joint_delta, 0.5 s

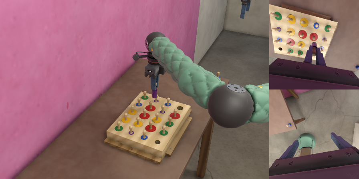R joints 106 59 -83 119 -73 103 -126, 635 -275 317, 0 0 -100, 14 -99 0, 110. L joints 118 61 -117 103 101 -84 46, 757 421 177, 1 0 -100, 13 -99 0, 13. Torso joints 525. Camera 158 1380 942, 49 -66 -57, -81 -59 -1

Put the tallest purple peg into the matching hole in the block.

R499500499499499500499500 L540628493548469443437487
